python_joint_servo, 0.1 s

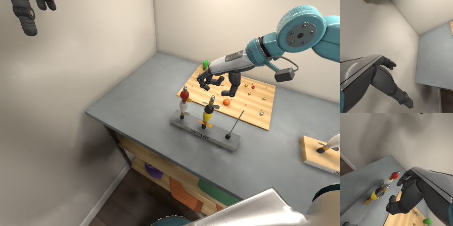R joints 106 82 -89 128 98 -56 -2, 419 -261 1026, 2 4 -100, 67 74 4, 20, tips 17 21 107, 17 71 108, 6 42 69. L joints 118 19 -63 94 70 -114 58, 500 92 1245, 3 14 -99, -100 6 -2, 96, tips 15 12 123, 21 -106 124, 4 -106 125. Torso joints 277. Base. Head -19 50. Camera 152 -25 1327, 60 -21 -77, -33 -95 0
right.servo_j([1.855, 1.431, -1.561, 2.230, 1.706, -0.985, -0.038])
right.gripper.move(0.020)
right.move_thumb(0.017, 0.021, 0.107)
right.move_index(0.017, 0.071, 0.108)
right.move_middle(0.006, 0.042, 0.069)
left.servo_j([2.066, 0.340, -1.099, 1.634, 1.224, -1.998, 1.019])
left.gripper.move(0.096)
left.move_thumb(0.015, 0.012, 0.123)
left.move_index(0.021, -0.106, 0.124)
left.move_middle(0.004, -0.106, 0.125)
torso.move(0.277)
base.move(0.000, 0.000, 0.000)
head.move(-0.333, 0.880)

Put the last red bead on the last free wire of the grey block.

right.servo_j([1.834, 1.461, -1.546, 2.106, 1.786, -1.002, -0.178])
right.gripper.move(0.022)
right.move_thumb(0.016, 0.021, 0.106)
right.move_index(0.016, 0.073, 0.108)
right.move_middle(0.006, 0.043, 0.074)
left.servo_j([2.067, 0.339, -1.099, 1.634, 1.225, -1.999, 1.019])
head.move(-0.330, 0.880)
